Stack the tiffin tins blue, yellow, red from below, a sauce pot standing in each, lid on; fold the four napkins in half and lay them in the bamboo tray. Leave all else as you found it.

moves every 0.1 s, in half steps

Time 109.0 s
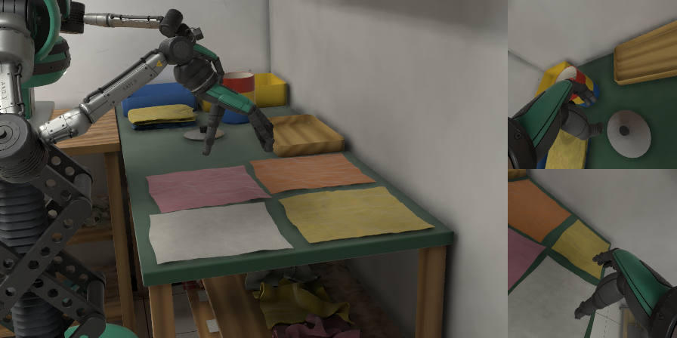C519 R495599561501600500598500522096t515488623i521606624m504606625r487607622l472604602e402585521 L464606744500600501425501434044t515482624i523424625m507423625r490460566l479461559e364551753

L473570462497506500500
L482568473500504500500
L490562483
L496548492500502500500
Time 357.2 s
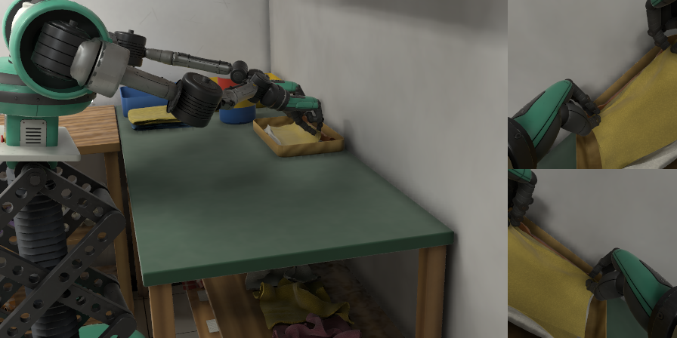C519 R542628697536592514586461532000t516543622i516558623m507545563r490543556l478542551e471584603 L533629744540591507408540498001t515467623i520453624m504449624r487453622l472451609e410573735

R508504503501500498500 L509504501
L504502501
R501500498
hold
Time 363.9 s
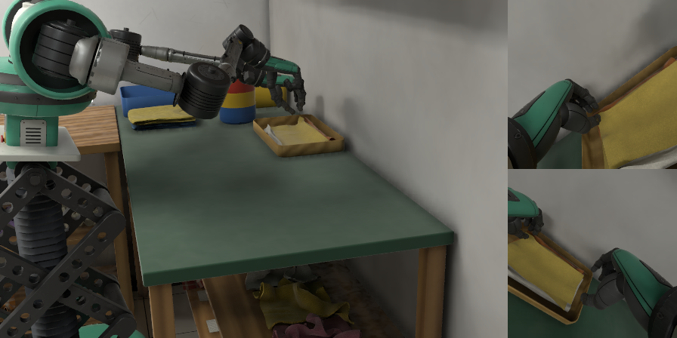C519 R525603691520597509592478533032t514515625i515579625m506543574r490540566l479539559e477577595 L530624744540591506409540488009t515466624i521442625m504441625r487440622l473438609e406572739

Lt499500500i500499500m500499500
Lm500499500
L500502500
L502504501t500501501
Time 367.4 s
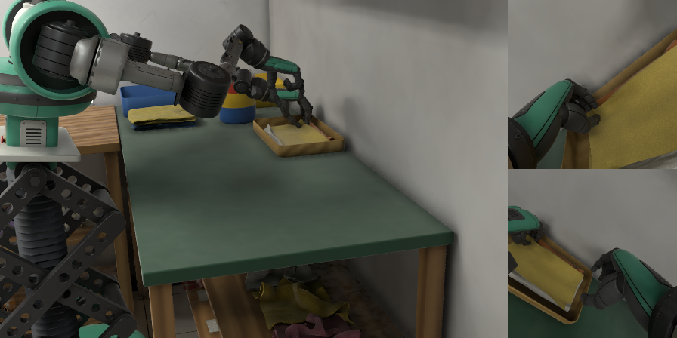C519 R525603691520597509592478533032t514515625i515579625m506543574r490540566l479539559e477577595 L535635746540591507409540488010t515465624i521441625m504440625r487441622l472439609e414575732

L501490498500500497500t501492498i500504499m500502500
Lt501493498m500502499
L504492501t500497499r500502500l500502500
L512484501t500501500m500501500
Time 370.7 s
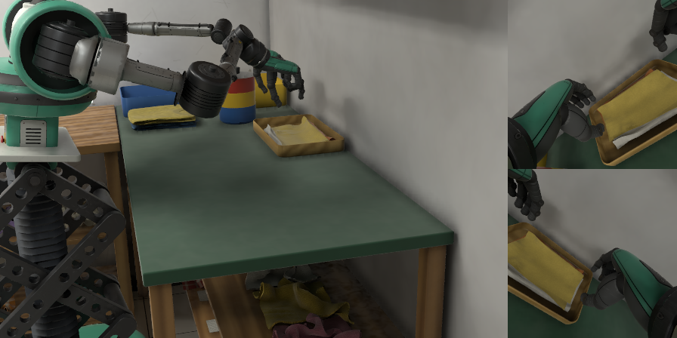C519 R525603691520597509592478533032t514515625i515579625m506543574r490540566l479539559e477577595 L515605738524597503404524487049t515485624i521421625m504421625r487420622l472419609e396559747

hold
R489496492t501498500i500502500 L489496495t500502500i500498500m500498500r500498500l500498500
R478492482501498498500 L475492490t500503500m500497500l500497500
R465488470500498497500t500495500i500505500 L457486484500502497500t500506500i500495500m500495500r500495500l501495500e460488515
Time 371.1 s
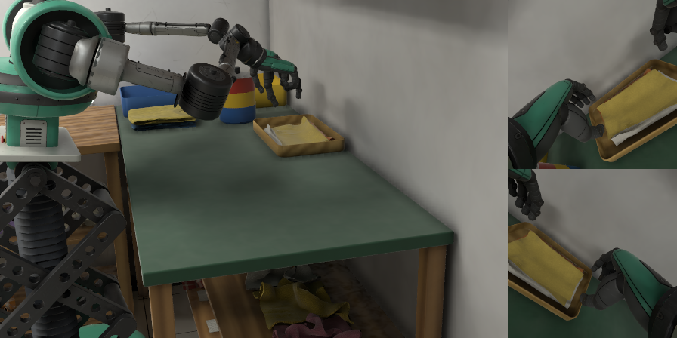C519 R522602689521597510591477533034t515513625i515581625m506543574r490540566l479539559e478578593 L512604737524597502404524487053t515487624i521419625m504419625r487419622l472416609e394558747

R455486460500498497500t500498500i500502500 L446484479t500502500i500498500m500498500r500498500l501498500
R448486459500498497500t500493500i500507500 L443482477501502498500t500507500i500494500m500494500r500493500l500494500
R448486459500498497500t500498500i500502500 L443484477501502498500t500502500i500498500m500498500r500498500l500499500
R450486460498496496500t500493500i500507500 L445484478502504497500t500507500i500493500m500493500r500493500l500495499
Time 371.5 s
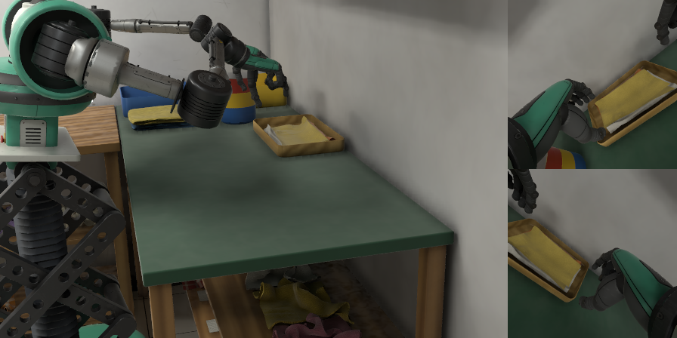C519 R512599681523597510590475535042t515508625i515586625m506543574r490540566l479539559e478580585 L500600732526596503404526489063t515492624i521414625m504414625r487413622l472412609e384557751

R450486460498496496500t500497500i500502500e503500461 L443484477t500501500i500499500m500499500r500499500l500499500
R450486460500498497500t500492500i500507500 L443482477501504498500t500506500i500494500m500494500r500494500l500495498
R448486459500498497500t500497500i500503500 L443482477t500502500i500499500m500499500r500499500l500499500
R450486457500498497500t500493500i500507500 L443484477501502498500t500507500i500493500m500493500r500493500l500494498
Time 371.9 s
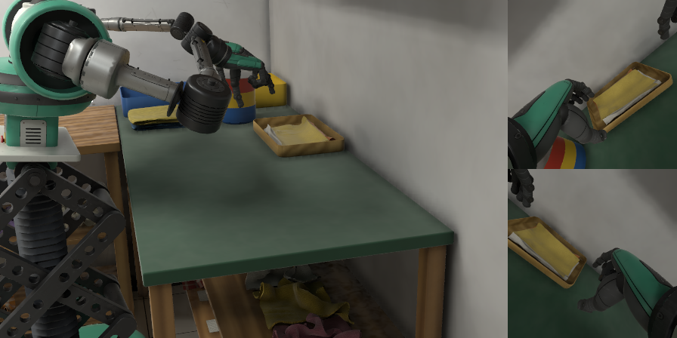C519 R501597672526596511589472537051t515502625i515592625m506543574r490540566l479539559e478580577 L489597728528596503404528491072t515497624i521410625m504409625r487409622l472407608e373556752

R451484458500496497500t500497500i500503500 L443484477501502498500t500502500i500499500m500499500r500499500l500499500
R450484460500496497500t500492500i500508500 L443484477501504498500t500506500i500494500m500494500r500494500l500495498
R450486460498498496500t500497500i500503500e499496474 L445484478t500502500i500498500m500498500r500498500l500498499
R457488464498498496500t500493499i500507499e501494478 L451486480500502497500t500507500i500493500m500493500r500493500l500494497
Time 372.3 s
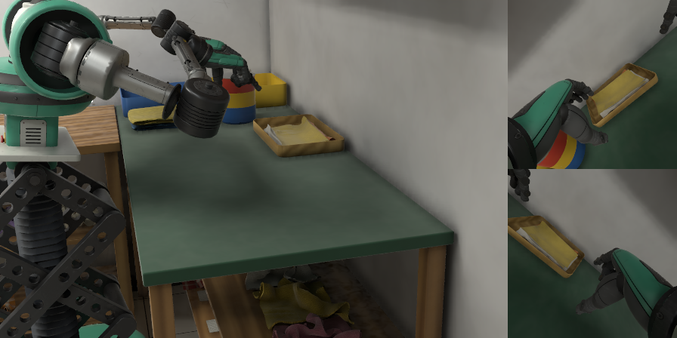C519 R491594664529595511587469538061t515495625i515599626m506543574r490540566l479539559e478581570 L477594723530595504405530493083t515502624i522404625m504404625r487404622l472403606e362554752

R463488469i500503499 L458488483t500502500i499498500m500498500r501498499l500499499
R472492478t500494498i500508497 L468492487500502500500t500506500i499496500m500493500r501494499l500495498
R482494484 L480492491t500507499i500494499m500492500r500493500l500495497
R491498491498500499500 L489496495r500494500l500494497
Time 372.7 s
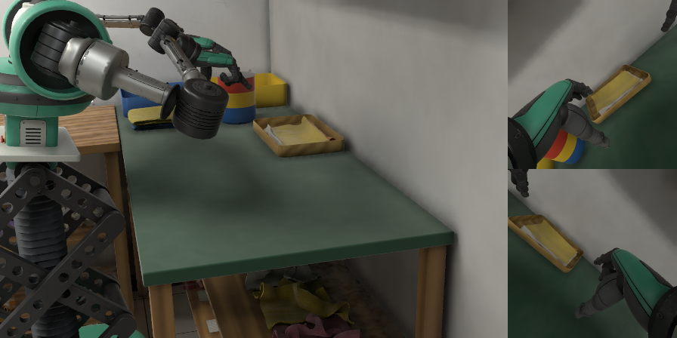C519 R486592660529595511587469539069t515489623i515602625m506543574r490540566l479539559e477581567 L471592720531595504405531494096t515510624i521397625m504396626r488395622l472398603e355553751

L496500499500500500500i500496499r500496500l500497499
hold
R499498502 L500500500
hold
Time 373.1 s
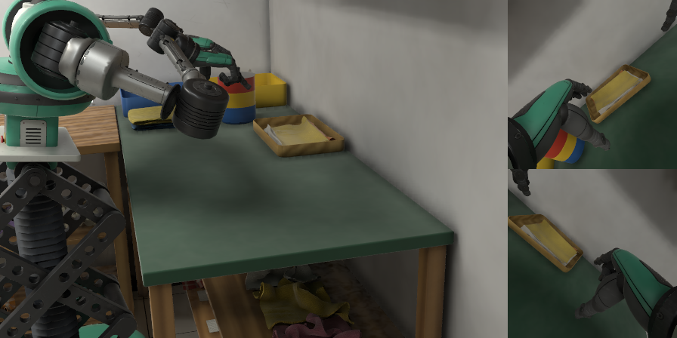C519 R486592660530595511586469539069t515488623i515602625m506543574r490540566l479539559e477581568 L471592720531595504405531494096t515512623i521394624m504394625r488393622l472396602e355553751

hold
hold
hold
hold
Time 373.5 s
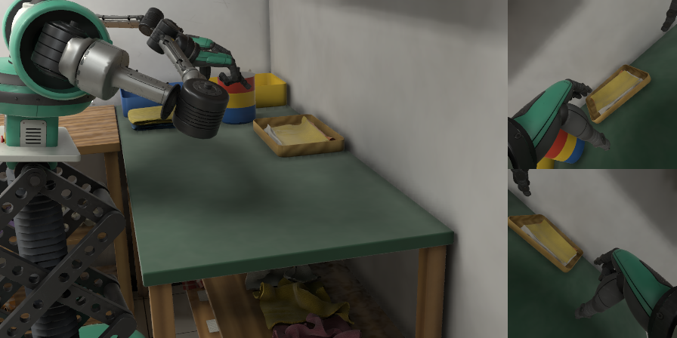C519 R486592660530595511586469539069t515488623i515602625m506543574r490540566l479539559e477581568 L471592720531595504405531494096t515512623i521394624m504394625r488393622l472396602e355553751

hold
hold
hold
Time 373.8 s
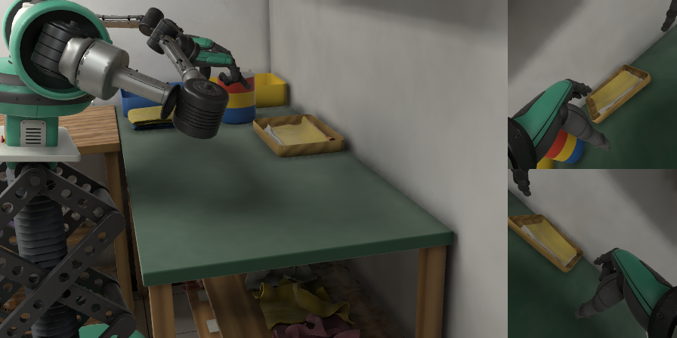C519 R486592660530595511586469539069t515488623i515602625m506543574r490540566l479539559e477581568 L471592720531595504405531494096t515512623i521394624m504394625r488393622l472396602e355553751

hold
hold
hold
hold
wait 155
done
